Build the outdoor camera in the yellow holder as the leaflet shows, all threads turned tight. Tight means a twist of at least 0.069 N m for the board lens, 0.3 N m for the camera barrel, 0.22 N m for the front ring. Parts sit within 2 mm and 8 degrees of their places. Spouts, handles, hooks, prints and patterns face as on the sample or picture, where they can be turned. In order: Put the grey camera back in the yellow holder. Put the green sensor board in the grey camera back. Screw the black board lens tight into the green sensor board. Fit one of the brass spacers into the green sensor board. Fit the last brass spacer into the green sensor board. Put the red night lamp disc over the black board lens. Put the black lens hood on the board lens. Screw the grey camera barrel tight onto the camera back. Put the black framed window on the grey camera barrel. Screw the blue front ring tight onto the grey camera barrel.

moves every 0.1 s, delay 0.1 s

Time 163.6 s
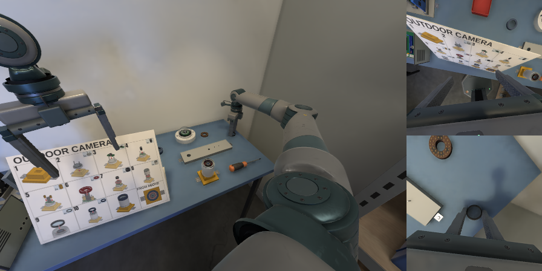C537 R549640438500600500553500585047e593568364 L422571314500600500572500570128e373516244

hold
R500499499500500500496
hold
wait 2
R500492498
R500483498500498500500
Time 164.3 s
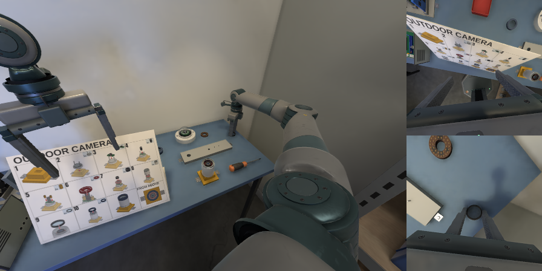C537 R549640438500600500553500585047e593568364 L422571314500600500572500570128e373516244

R499468497500495500500
R498455495500491500500
R496444491500488500500
R494438485500486500500
R489439475500484500500e504485499
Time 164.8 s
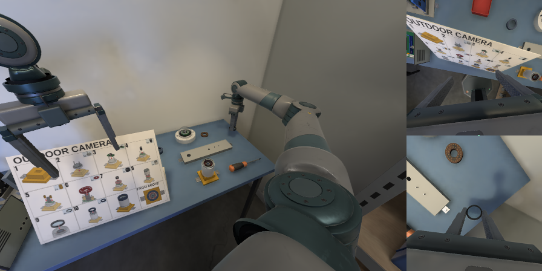C537 R548622436500600500542500591047e594564363 L422571313500600500572500570128e373516244

R484446465500484499500e507485497
R477461453500484499500
R472477445499484500500
R470489439499484500500
R468496436499484501500
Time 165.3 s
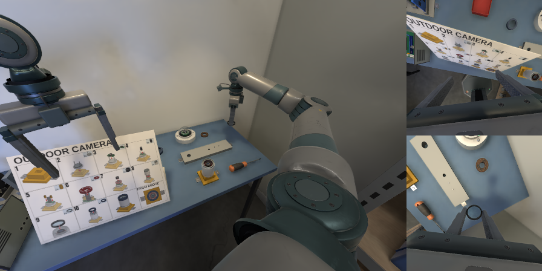C537 R539608418500600501520499598047e600559360 L422571314500600500572500570128e373516245

R468499435499484500500
R467500434498484500500
R468500435498484500500
R468500435498484501500
R468500435499484501500
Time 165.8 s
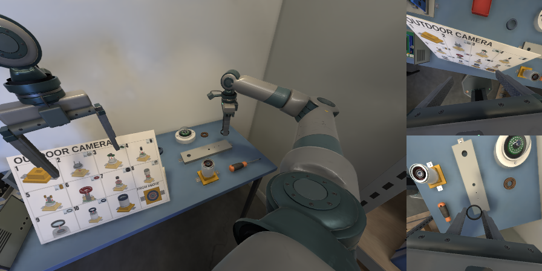C537 R528607396501600501500499600047e602559359 L422571314500600500572500570128e373516245

R467500435499484501500
R467500435499484500500
R467500435498484500500e478505515
R468501436498485500500e472505517
R469502438499485500500e470504518
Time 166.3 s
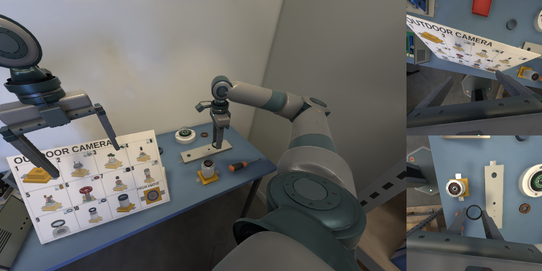C537 R515608370500600501478499598047e598560362 L422571314500600500572500570128e373516245

R473507446499487500500e470506517
R478511456499489500500e474508514
R486514471499492500500e482509509
R493514483
R497510492
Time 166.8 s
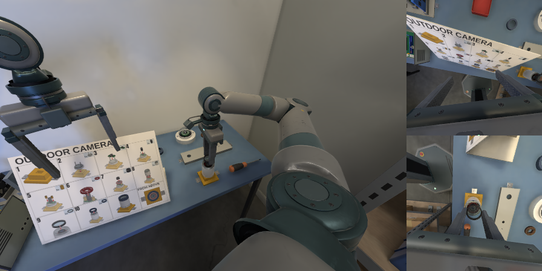C537 R506612353500600501463499593047e587563368 L422572314500600500572500570128e373516245

hold
hold
hold
hold
R500500499
R500502499
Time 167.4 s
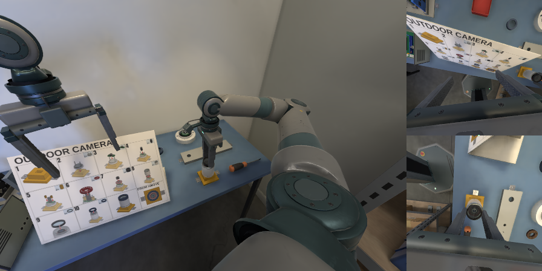C537 R505614352500600500462500592047e586564368 L422572314500600500572500570128e373516245

R500505499
R500506499
R500506499
R500506499
R500505499
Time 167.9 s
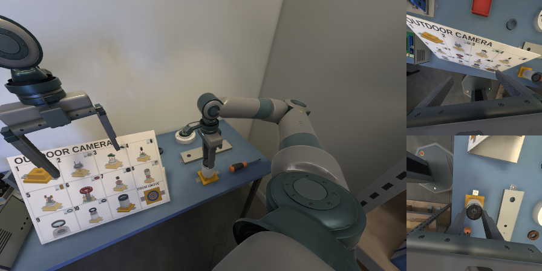C537 R506616352500600500462500592047e587565368 L422572314500600500572500570128e373516245

hold
R500499499
hold
hold
hold
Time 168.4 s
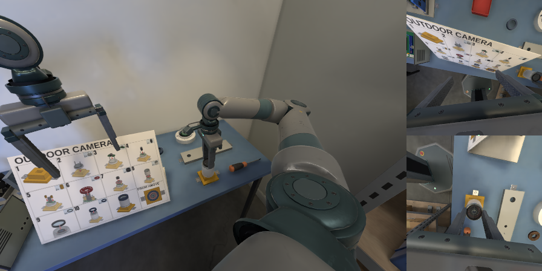C537 R506616352500600500462500592047e587565368 L422572314500600500572500570128e373516245

R500499498
hold
R500499498500500500512
hold
hold
hold
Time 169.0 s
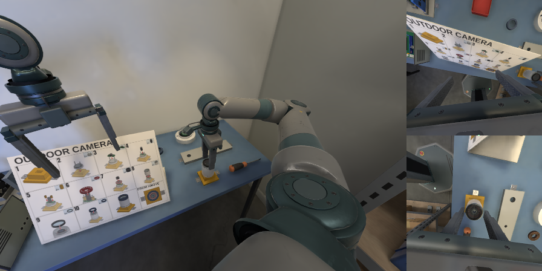C537 R506616352500600500462500592059e587565368 L422572314500600500572500570128e373516245

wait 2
R498493500500499500500
R494487502500497500500
R481484510500492500500
R467485517500488500500
R454490526500484500500
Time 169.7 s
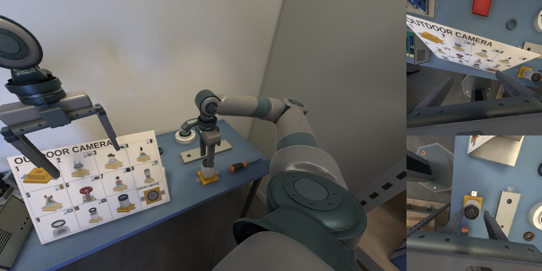C537 R502613354500600500457500590059e584565369 L422572314500600500572500570128e373516245

R445494531500481500500e445504519
R441497534500479500500e444496517
R439498534501479500500e442494515
R438497535501479501500e444487512
R438499535501479501516e443491509
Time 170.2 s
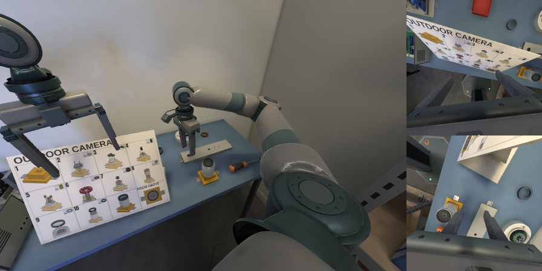C537 R480611367501600499435501576059e564565376 L422571314500600500572500570128e374516245

R438498536502479501500e442491507
R438499536502478501500
R438500535502478501500
R438499535501479501500
R439505535501479501500
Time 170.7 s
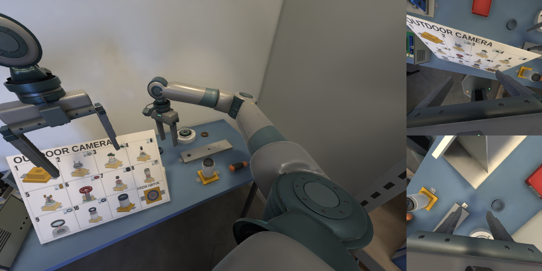C537 R453610383501600499414501550075e535561378 L422571314500600500572500570128e374516245

R442513533501479501500
R452529527502479501500
R465543520502481501500
R480549512502486501500
R491547506e490521496
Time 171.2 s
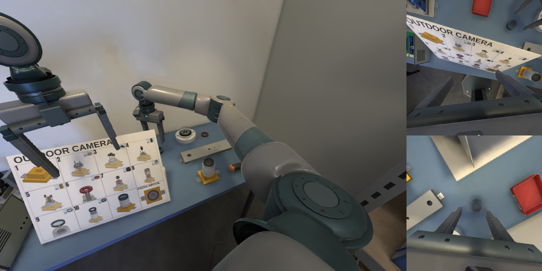C537 R435620393501600499404501527075e519564376 L422571314500600500572500570128e374516245

R497537501
R500526499
R500514499
hold
R500501499
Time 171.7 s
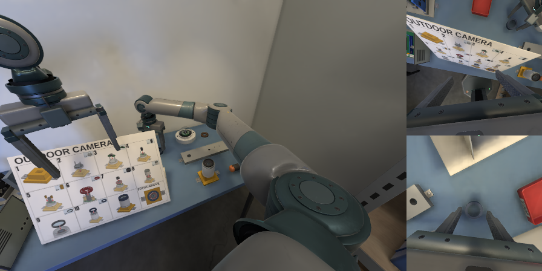C537 R434634394500600500403500522075e517571375 L422572314500600500572500570128e374516245

hold
hold
R501502498
R501507498
R501512498
R501515499
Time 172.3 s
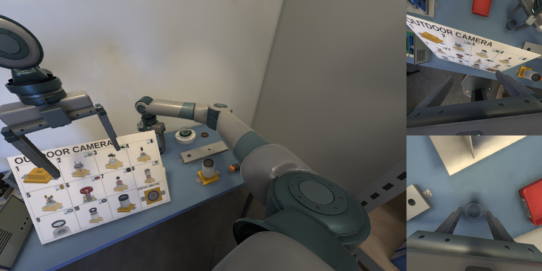C537 R434635394500600500403500523075e517572375 L422572314500600500572500570128e374516245

R500514499
R500511498
hold
hold
hold
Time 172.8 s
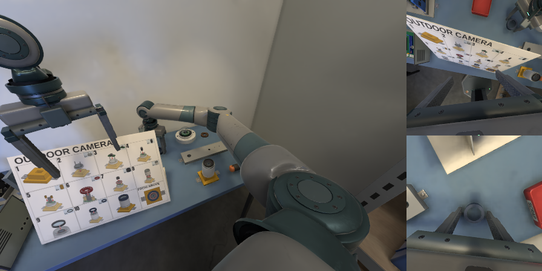C537 R434640394500600500403500523075e517574375 L422572314500600500572500570128e374516245

hold
R500499499500500500480
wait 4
R500499499500500500493
R500499499500500500504
hold
hold
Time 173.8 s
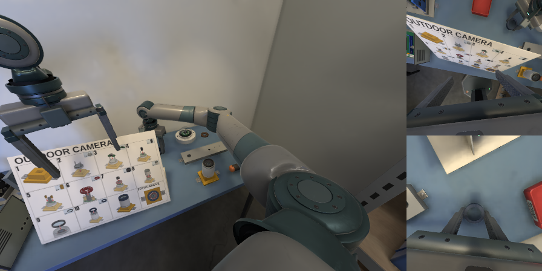C537 R434640394500600500403500523059e517575375 L422572314500600500572500570128e374516245

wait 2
R501492498
R501484498500499500500
R501468498500494500500
R503455498500488500500
R507443497500482500500
R513437495500478499500e507467504
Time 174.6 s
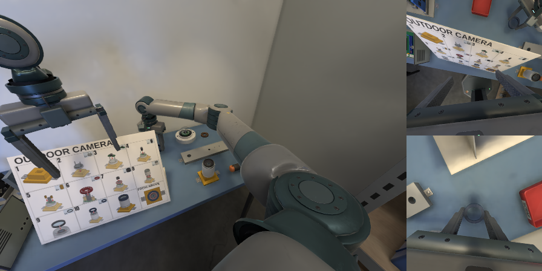C537 R434633394500600500402500517059e518571375 L422572314500600500572500570128e374516245

R524438492500476499500
R536445489500475499500
R549460485500475500500
R559475482499475500500
R564488477499475499500
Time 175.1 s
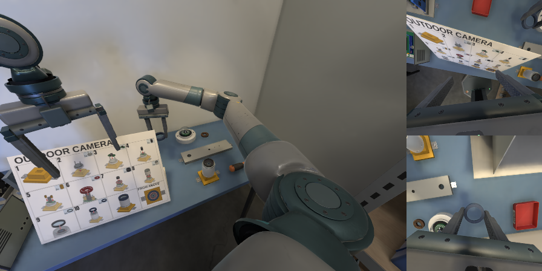C537 R444610391500600501401500485059e527559378 L422572314500600500572500570128e374516245

R565495473499475499500
R563499468499475499500
R562500464499475499500e558499495
R559500460499475499500
R558499457499476499500
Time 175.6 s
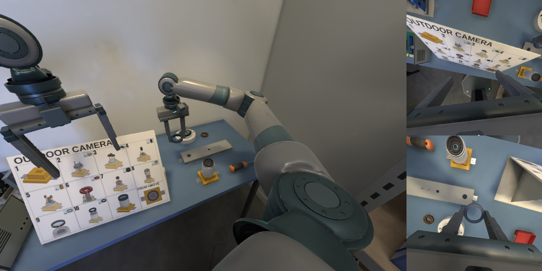C537 R472607379500600501414500448059e557559377 L422571314500600500572500570128e374516245

R556499454499476499500
R555500452499475499500
R553501452499475499500
R550503454499476499500
R543507460499479500500
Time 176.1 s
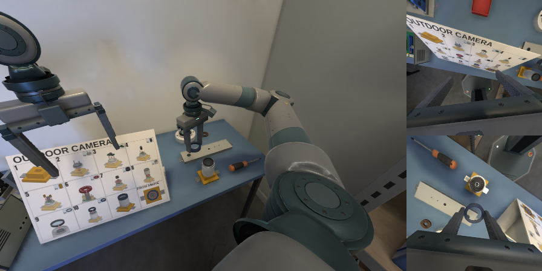C537 R494606362500600501437501422059e578558372 L422571314500600500572500570128e373516245

R535511467499483500500e534499485
R523514477499488500500
R512514487
R505510494
hold
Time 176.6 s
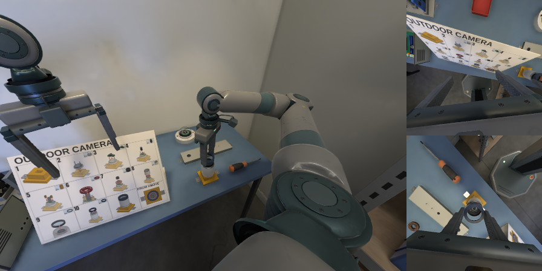C537 R505612352500600500453500412059e587559368 L422572314500600500572500570128e373516245

R500501498
hold
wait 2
R500499499
R500501499
R500503499
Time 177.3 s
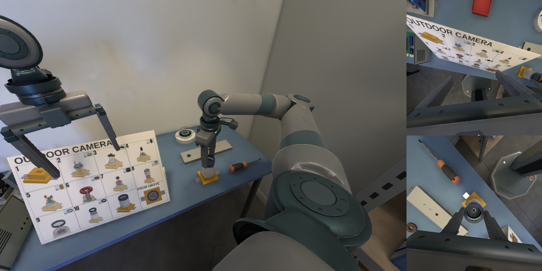C537 R506613351500600500454500411059e588560368 L422572314500600500572500570128e373516245

R500505499
R500506499
R500506499
R500506498
R500506498
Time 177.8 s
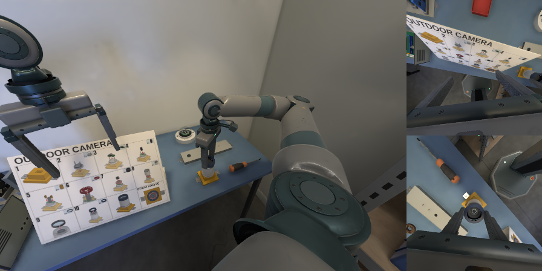C537 R506616352500600500454500411059e588561367 L422572314500600500572500570128e373516245

R500499498
hold
hold
hold
hold
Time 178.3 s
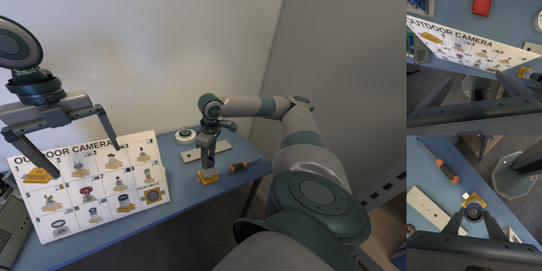C537 R506616352500600500454500411059e588561367 L422572314500600500572500570128e373516245

hold
R500498499500502500500
R500499499500516500500
R500500499500531500500
R500501498500543500500
R500501498500548500500
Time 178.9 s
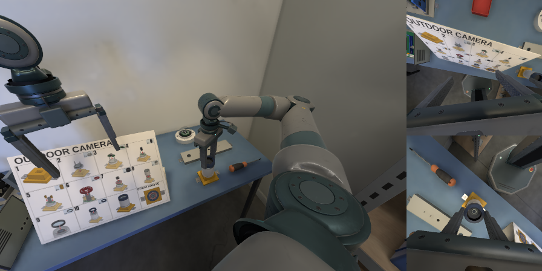C537 R506616352500600500432500427059e588561367 L422572314500600500572500570128e373516245

R500501499500550500500
R500501499500551500500
R500501499500551499500
R500501499500551499500
R500500499500551499500
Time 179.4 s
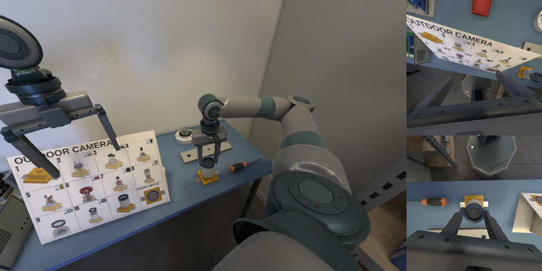C537 R506617352500600500402500481059e588561367 L422572314500600500572500570128e373516245

R500500499500551500500
R500500499500551500500
R500501499500551500500
R500501498500551500500
R500500498500551500500
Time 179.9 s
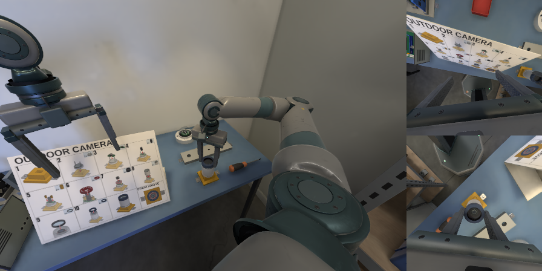C537 R505617352500600500414500550059e588562368 L422572314500600500572500570128e373516245

R500500499500551500500
R500500499500551500500
R500500499500551500500
R500500498500551500500
R500500498500551500500
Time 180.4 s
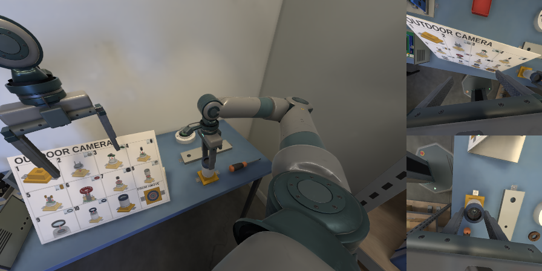C537 R505617352500600500468500595059e587562368 L422572314500600500572500570128e373516245

R500500498500551500500
R500500499500551500500
R500500499500551500500
R500500498501551500500
R500500498501551500500
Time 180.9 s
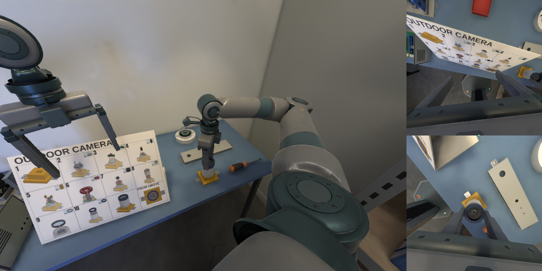C537 R506617352501600500538500592059e587562368 L422572314500600500572500570128e373516245

R500500498501551501500
R500500499500551501500
R500500499500551501500
R500500499500551500500
R500500499501551500500
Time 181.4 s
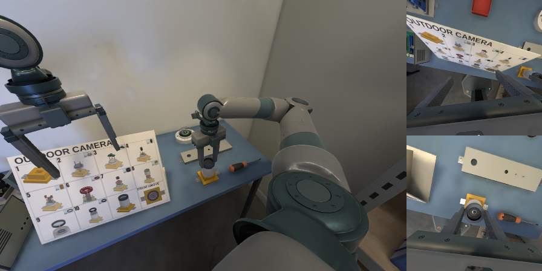C537 R506617352500600500589500545059e588563368 L422572314500600500572500570128e373516245

R500500499501551500500
R500500499501551500500
R500500499501551500500
R500500499501551500500
R500500498501551500500
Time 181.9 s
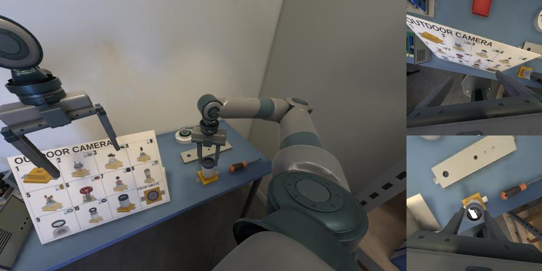C537 R506617352500600499597500475059e587563368 L422572314500600500572500570128e373516245

R500500498501547500500
R500500499501532500500
hold
hold
hold
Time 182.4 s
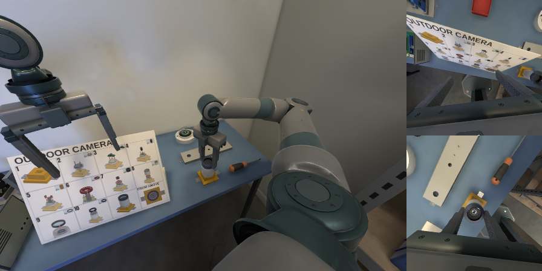C537 R506617352500600500574500432059e587563368 L422572314500600500572500570128e373516245

hold
R501500499500500500510
hold
hold
R500499498501484500500
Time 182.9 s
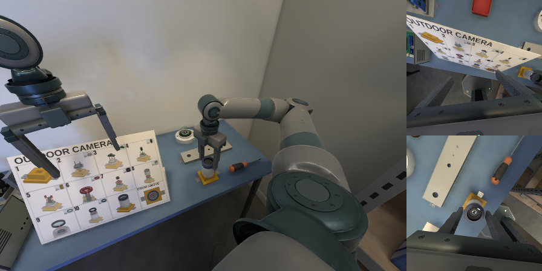C537 R506617352500600499573500432069e588563367 L422572314500600500572500570128e373516245

R500498498501461500500
R499498498500442500500
R500498499500432500500
R500499499500428500500
R500499499500427500500e498499501
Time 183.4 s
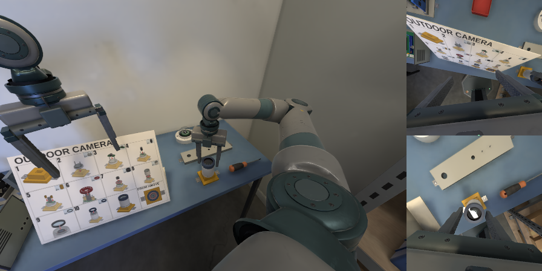C537 R506617352500600500599500487069e588564367 L422572314500600500572500570128e373516245

R500499499500427500500
R500498499500427500500
R500498498500427500500
R500499498500427500500
R500499498500427500500
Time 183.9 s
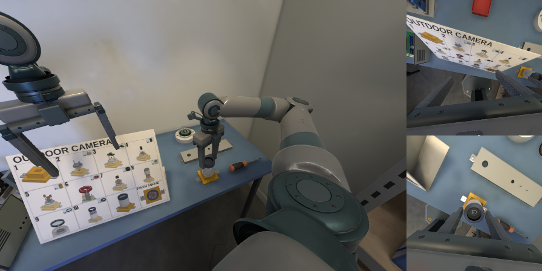C537 R506616352500600500563500578069e588562367 L422571314500600500572500570128e373516245

R500499499500427500500
R500499499500427500500e499499500
R500499499500426500500
R500499498501426500500
R500500498501426500500
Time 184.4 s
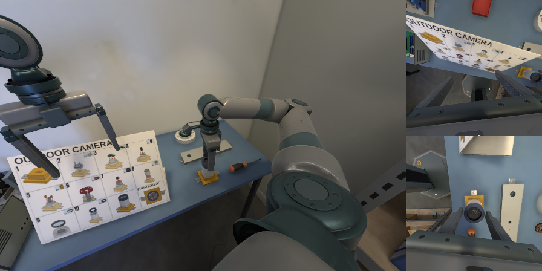C537 R506617352500600500466501594069e587564367 L422572314500600500572500570128e373517245

R500499498500427500500
R500499499500427500500
R500498499500427500500
R500499499500427500500
R500499498500427500500e499499501
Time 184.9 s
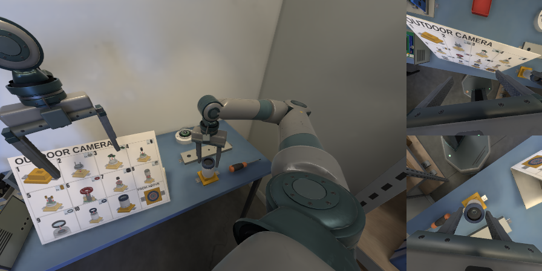C537 R506618352500600500402500519069e587565367 L422572314500600500572500570128e373517245

R500499498500427500500
R500499499500427500500
R500498499500427500500
R500499499500427500500
R500499499500427500500
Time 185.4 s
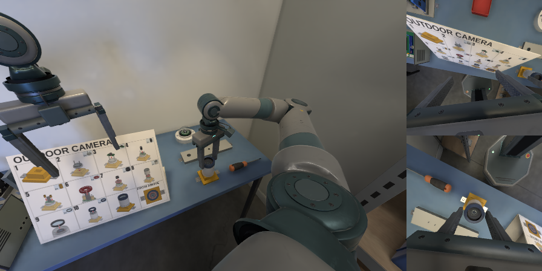C537 R506616352500600500440500420069e587564368 L422571314500600500572500570128e373516245

R500499499500443500500
R500499498500465500500
hold
hold
hold
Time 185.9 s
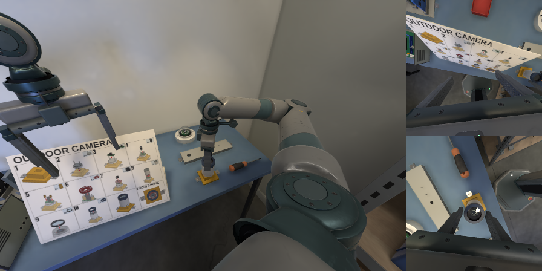C537 R506616352500600500487500401069e587564368 L422571314500600500572500570128e373516245

R500499499500500500485
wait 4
R500499499500500500493
R500499499500500500504
hold
hold
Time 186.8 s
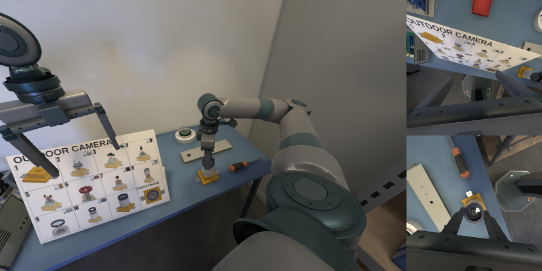C537 R506616352500600500487500401059e587564368 L422571314500600500572500570128e373516245

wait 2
R500499498500523500500
R500499498500546500500e500497500
R500499498500564500500
R500499498500570500500
R500499499500572500500
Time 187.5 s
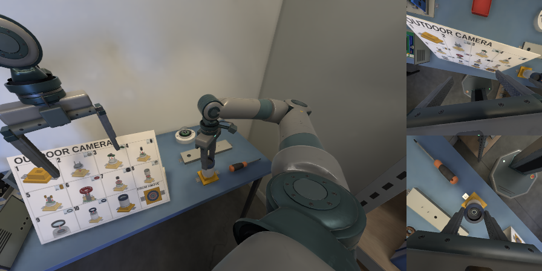C537 R506617352500600500443500418059e587565367 L422572314500600500572500570128e373516245

R500499499500573500500
R500499499500573500500
R500499499501573500500
R500499499501573500500
R500499499501573500500e499498501
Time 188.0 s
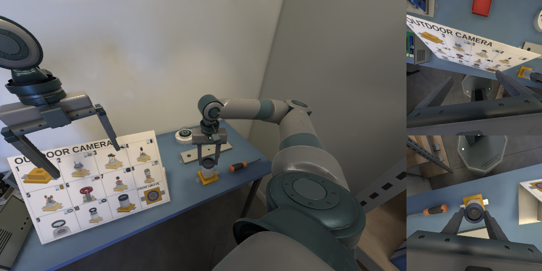C537 R506617352500600500401500516059e588565367 L422572314500600500572500570128e373516245

R500499499500574500500
R500499499500574500500
R500499499500574500500
R500499498500573500500
R500499498500573499500
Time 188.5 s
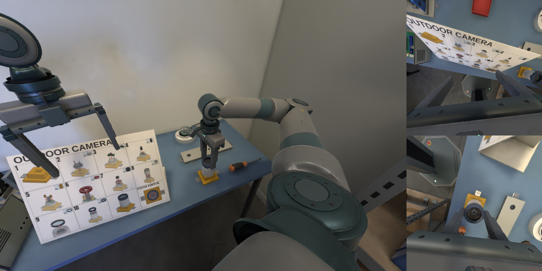C537 R506617352500600500454500589059e588563367 L422571314500600500572500570128e373516245

R500499498500573499500
R500499498500573499500e497498501
R500499498500573500500
R500499498500573500500
R500499498500574500500
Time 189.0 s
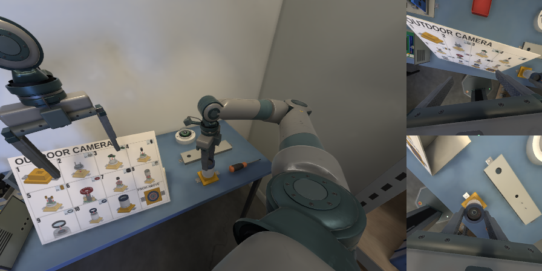C537 R506619352500600500560500580059e588565367 L422573314500600500572500570128e373517245

R500499498500574500500
R500499498500573500500
R500499498500573500500
R500499498500573500500e500498501
R500499498500573500500
